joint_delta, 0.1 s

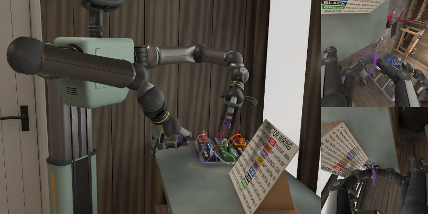R joints 103 55 -111 112 -43 24 -51, 506 -113 261, 0 64 -77, -91 -32 -27, 5, tips 0 -14 129, 23 81 144, 0 9 131, -23 80 144. L joints 96 64 -99 103 -48 31 -104, 559 192 300, 12 -72 -68, 39 -60 70, 4, tips 0 12 144, 23 -87 141, 0 -10 146, -23 -85 143. Torso joints 858. Base. Camera 1072 -1072 606, -54 82 -19, 84 55 1

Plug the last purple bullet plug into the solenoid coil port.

R478448503516536447549495t500504498i500500500m500494497r500500500 L518527500480444503582496t500474485i500500500m500540472r500500500 B500500500
